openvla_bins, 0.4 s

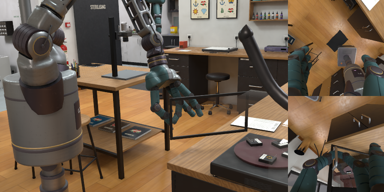R 119 97 1382, 24 97 -8, 86 -17 48, 0, tips 0 -12 231, 37 139 226, 0 8 234, -37 124 232. L 68 -395 1894, 4 97 26, 11 25 -96, 202, tips 0 120 232, 37 -117 234, 0 -117 234, -37 -117 234. Camera 602, -4 -97 -26

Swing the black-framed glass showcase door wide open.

132 110 200 130 186 143 0 128 128 128 128 128 128 128 127 127 128 128 128 128 128 128 128 128 128 255 128 128 128 128 128 128 128 128 128 128 128 128
